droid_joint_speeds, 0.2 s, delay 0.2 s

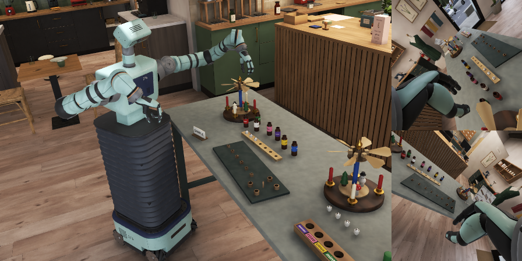R joints 78 85 -42 93 130 -89 21, 534 -324 343, 0 0 -100, 82 57 0, 10, tips 13 24 104, 12 55 106, 6 37 62. L joints 35 81 7 97 121 -103 30, 489 435 301, 0 0 -100, -94 35 0, 35, tips 12 -15 104, 18 -63 105, 3 -63 105. Torso joints 228. Base. Camera 1491 -1179 928, -59 67 -45, 78 62 -10

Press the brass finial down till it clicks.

[0.00, 0.00, 0.00, 0.00, 0.00, 0.00, 0.00, 0.88, 0.000, 0.000, 0.000, 0.000, 0.000, 0.000, 0.000, 0.000, 0.000, 0.00, -0.01, 0.00, -0.01, -0.01, 0.00, -0.01, 0.57, 0.000, 0.000, 0.000, 0.000, 0.000, 0.000, 0.000, 0.000, 0.000, 0.000, 0.000, 0.000, 0.00]
